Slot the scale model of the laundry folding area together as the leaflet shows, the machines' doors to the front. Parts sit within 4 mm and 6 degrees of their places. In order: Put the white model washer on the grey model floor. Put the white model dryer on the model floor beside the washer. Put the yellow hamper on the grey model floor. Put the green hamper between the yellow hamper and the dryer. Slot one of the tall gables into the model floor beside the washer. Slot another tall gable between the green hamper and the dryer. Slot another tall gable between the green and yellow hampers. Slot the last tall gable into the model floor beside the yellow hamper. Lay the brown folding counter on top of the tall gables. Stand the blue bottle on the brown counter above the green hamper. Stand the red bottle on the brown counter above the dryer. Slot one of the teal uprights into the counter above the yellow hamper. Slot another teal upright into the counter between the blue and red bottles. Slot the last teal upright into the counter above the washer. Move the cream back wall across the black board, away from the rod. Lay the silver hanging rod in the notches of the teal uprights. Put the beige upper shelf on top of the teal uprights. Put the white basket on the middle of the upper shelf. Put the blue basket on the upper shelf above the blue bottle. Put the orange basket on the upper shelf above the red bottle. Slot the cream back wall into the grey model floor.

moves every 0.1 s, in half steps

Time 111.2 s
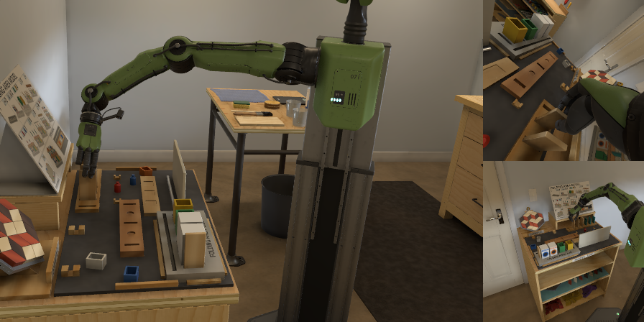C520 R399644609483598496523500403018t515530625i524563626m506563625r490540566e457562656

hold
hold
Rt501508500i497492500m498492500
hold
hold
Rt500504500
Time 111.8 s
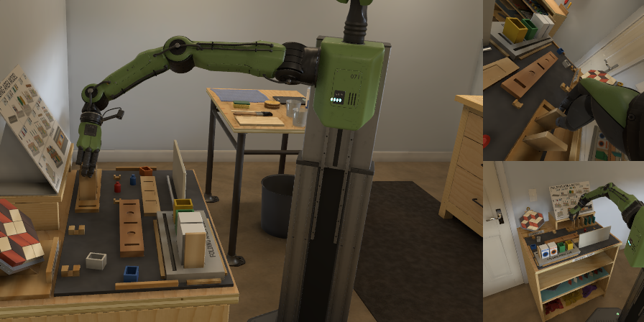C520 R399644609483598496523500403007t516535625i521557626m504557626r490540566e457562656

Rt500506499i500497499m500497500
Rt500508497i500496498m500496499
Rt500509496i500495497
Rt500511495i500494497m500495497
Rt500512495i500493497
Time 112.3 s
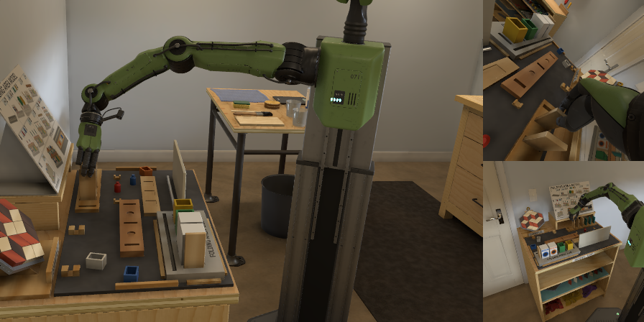C520 R399644609483598496523500403004t515536624i521556625m504556625r490540566e457562656

Rt500513495i500492498m501495496
hold
hold
R500498500
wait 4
R500496500
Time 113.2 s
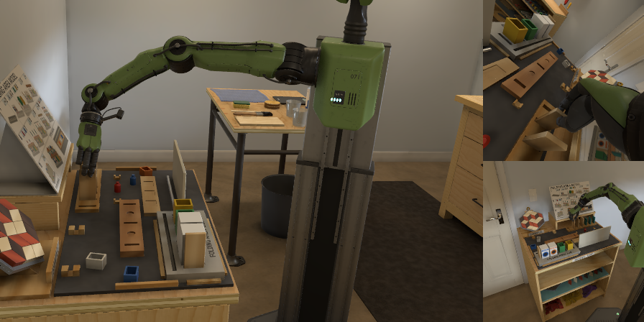C520 R399644609483599496523500403004t515536624i522556625m504556624r490540566e457562656

R500486500e500484500
R500470500e500468500
R503454500e500456500
R504442501e500452497
R503444500e500450497
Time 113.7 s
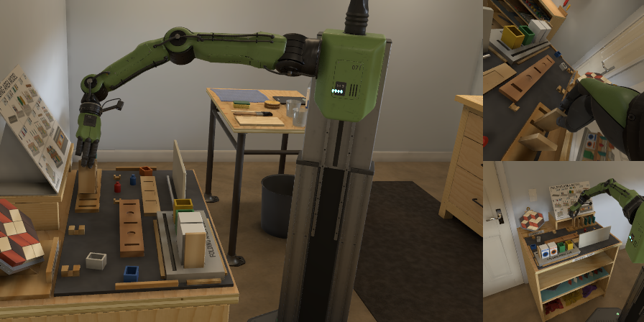C520 R399637609484599496523500403004t515537624i522556625m504556624r490540566e457554656

R502448501e500452500
R502454501e500454500
R502452501e500454500
R504454501e500454500
R503462500e500456503
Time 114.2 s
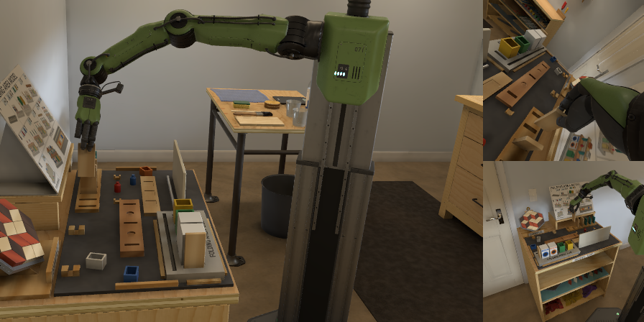C520 R399624609484599496523500403004t515537624i522556625m504556624r490540566e457542656

R503478500e500472503
hold
hold
hold
hold
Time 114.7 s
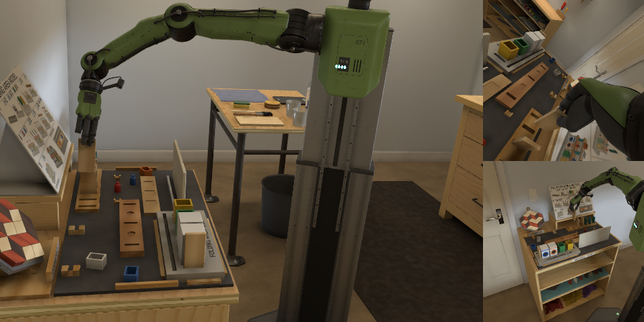C520 R399621609483599496523500403004t515537624i522556625m504556624r490540566e457538656

R504498495
R514498476498500499500
R529498451497498495500
R542496429495496493500
R552492419495496493500
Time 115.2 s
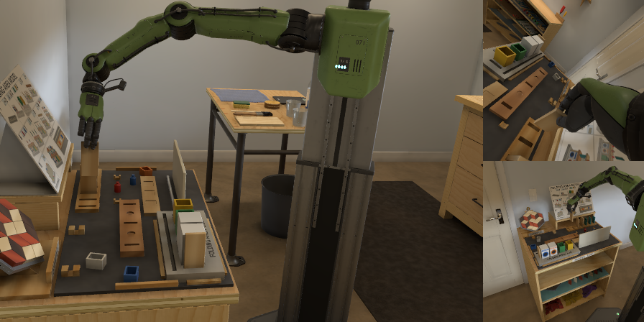C520 R403620603486599495524498403004t515537624i522556625m504556624r490540566e457536654

R559490414493496492500
R564490418492498494500
R565490422494498495500
R569488424494498495500
R572488427495498496500
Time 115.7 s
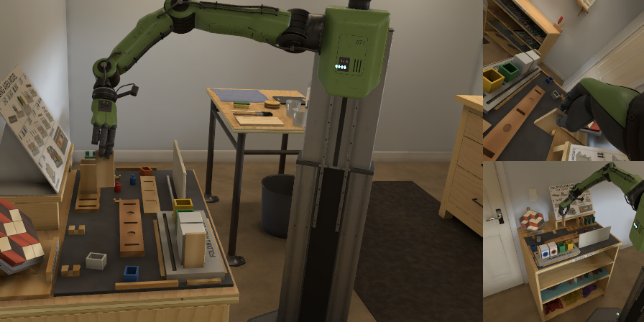C520 R421618580492599489526492404004t515537624i522556625m504556624r490540566e457531649

R576488431495498496500
R583488436494500498500
R586488441494500498500
R588488448496500499500
R592486453496500499500
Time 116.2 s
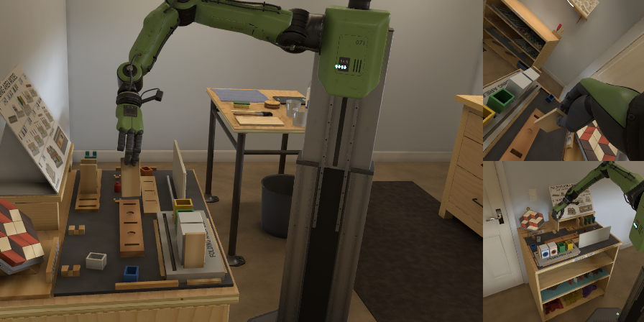C520 R439616565493599486527488404004t515537624i522556625m504556624r490540566e458525644

R597486460
R600486468497502500500
R603484475497502503500
R601484483497502503500
R593492493506504505500
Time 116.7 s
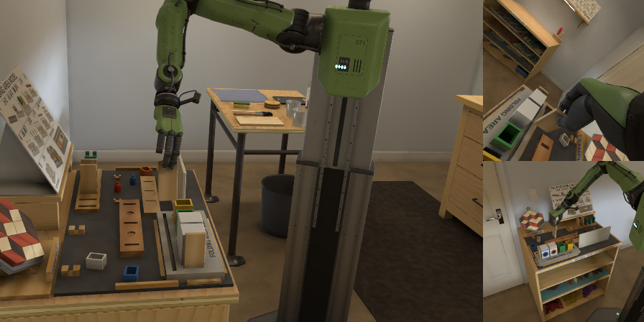C520 R464612556492598484525486404004t515537624i522556625m504556624r490540566e460518639

R579500497513504506500
R552508499516504505500
R525510497513502503500
R507508501
hold
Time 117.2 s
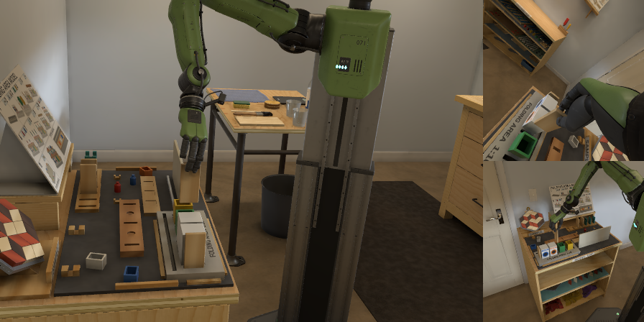C520 R479613555487599494523497403004t515537624i522556625m504556624r490540566e465509625

hold
hold
R501500498
R501508498e501506498
R500522500e501522498
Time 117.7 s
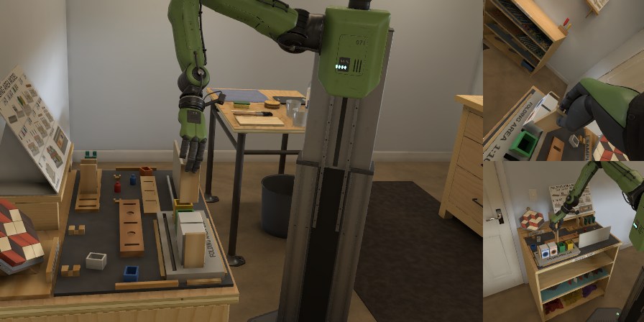C520 R478613556488599494523497403004t515537624i522556625m504556624r490540566e465509625

R500540500e501536496
R500552500e503544493
R500558497e503546490
R501554496e503546493
R503552497e501546496
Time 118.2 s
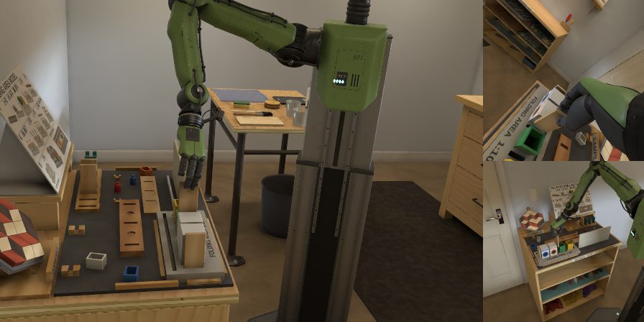C520 R478625556487599495523498403004t515537624i522556625m504556624r490540566e465521624

R503550497e501546498
R501552498e501546498
R501546498e500546503
R503532497e498540509
R503514497
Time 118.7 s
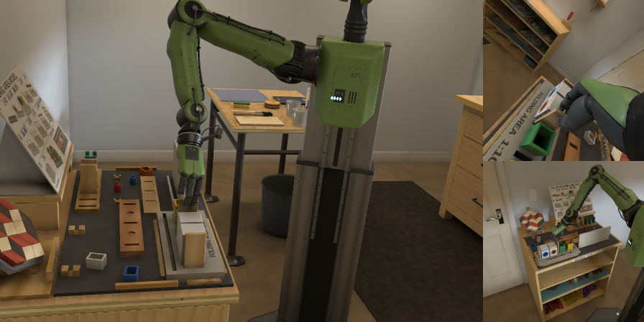C520 R478637556488599494523497403004t515537624i522556625m504556624r490540566e465533625

hold
hold
hold
hold
R498502499
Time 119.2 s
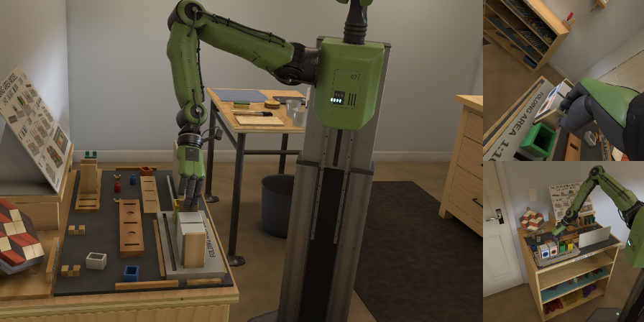C520 R478638556488599494523497403004t515537624i522556625m504556624r490540566e465533625

R500508500
R500516500e500516500
R500518500e501516498
hold
Rt498503500i499501500m499500501
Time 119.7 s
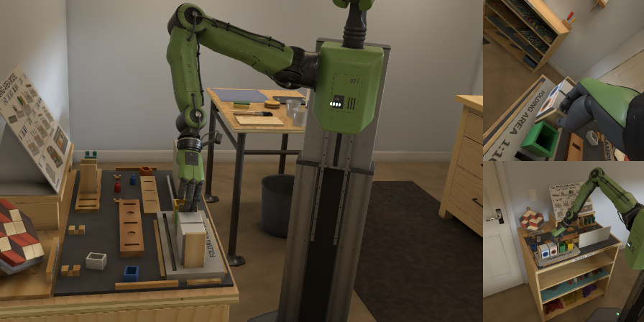C520 R478640556488599494523497403004t515536624i522555625m504556624r490540566e465536625

Rt499505501i498502501m499500503
Rt499507500i497502500
Rt500510499m500498501
Rt500507499i499501500m500499500
Rt500500499i501499500m500500499
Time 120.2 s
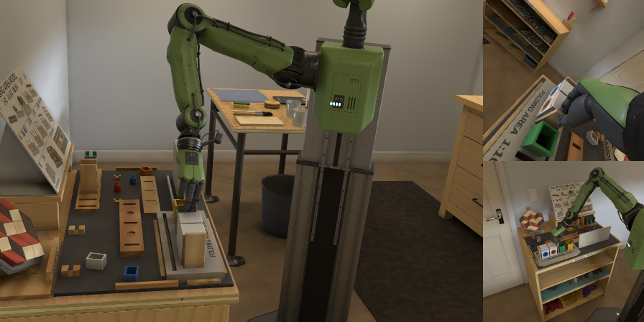C520 R478640556488599494523497403005t514536626i519557625m503557627r490540566e465536625

Rt500498499i501500500m500501499
Rt500497499i501502500m500503499
Rt500496500i500504501m499504500
Rt500494500i500507501m500506500
Rt501494499i502513501m501510500
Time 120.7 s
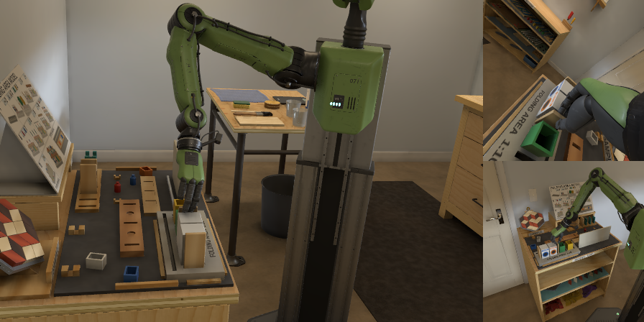C520 R478640556488599494523497403015t514529625i520557625m503561626r490540566e465536625

Rt501497499i503514500m502510499
Ri504514501
Rt501501500i504513502m502506501
Ri504512502m503504501
R503504500i504512503
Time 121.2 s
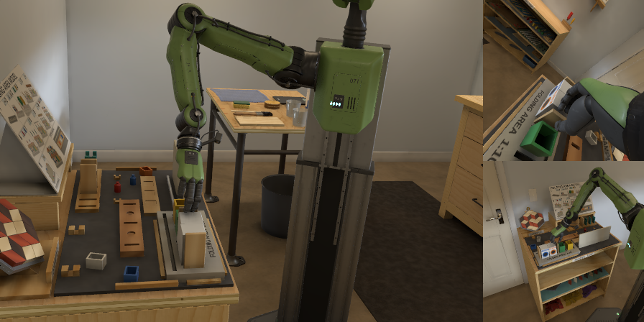C520 R478640556488599493523496403022t515528625i523563623m506567624r490540566e465536626

Ri504513503m502503502
Rm501502502
Ri503514503
R503504500m500501502
R503494500i502515503e501488496
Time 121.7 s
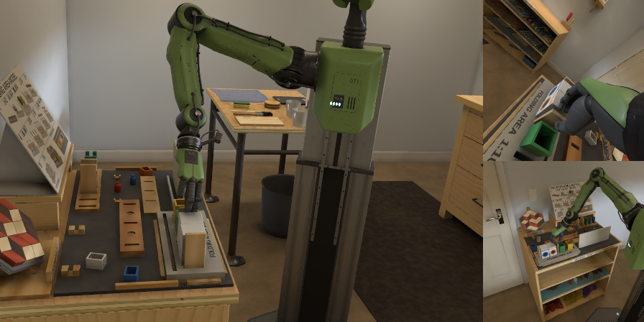C520 R478639556488599493523496403022t515528625i524564624m508567625r490540566e465536626

R503480500e502472494
R503470500m499499501e501462496
R503472500i501506501m499497499e500468497
R502484501i498491500e501482498
Ri498488499e501494498
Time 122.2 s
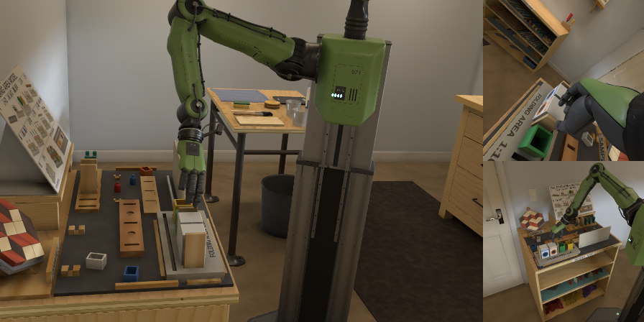C520 R479634556488599494523497403026t515528625i525573627m507566626r490540566e465530625

Ri498489499
R498500499i499495499
hold
Ri500499499 B499500501
B493500510
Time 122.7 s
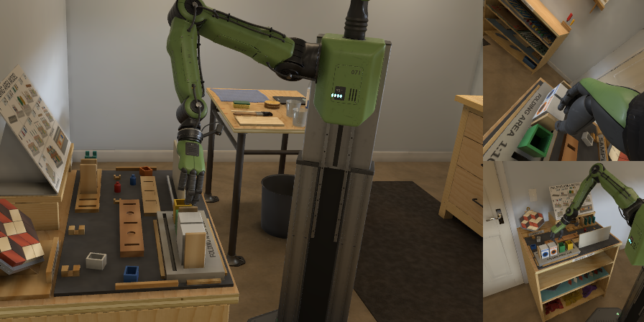C520 R479634556488599494523497403022t515528625i524565625m507565625r490540566e465530626

B482500526
R504496501 B470499544
B461498556
B456498562
B457498561
